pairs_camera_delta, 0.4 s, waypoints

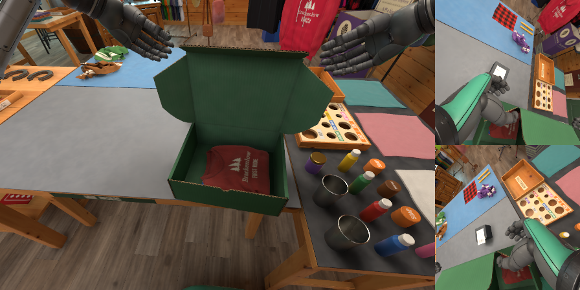R 240 -202 394, -86 17 48, 46 -12 88, 54, tips 15 12 124, 21 81 126, 4 81 126, -12 82 122, -27 84 109. L -124 -253 443, 89 40 24, 17 21 -96, 54, tips 15 -13 124, 21 -81 125, 4 -81 125, -12 -82 122, -27 -84 109. Base. Head 6 40. Camera 503, -1 -68 -73

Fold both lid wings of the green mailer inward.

R: position x=-5 y=+30 z=-30 rotation rx=-8.0 ry=+4.4 rz=+11.4 thumb thumb_x=+0 thumb_y=+0 thumb_z=+0 index index_x=+1 index_y=+0 index_z=+0 middle middle_x=+0 middle_y=+0 middle_z=+0 ring ring_x=+0 ring_y=+0 ring_z=+0 little little_x=-1 little_y=+0 little_z=+1 | L: position x=-8 y=+29 z=-31 rotation rx=-9.2 ry=-6.7 rz=-9.1 grip=-1 thumb thumb_x=+0 thumb_y=+0 thumb_z=+0 index index_x=+0 index_y=-1 index_z=+0 middle middle_x=+1 middle_y=+0 middle_z=+0 ring ring_x=+0 ring_y=+0 ring_z=+0 little little_x=+0 little_y=+0 little_z=+0 | base forward=+0 left=+0 turn_left=+0.0
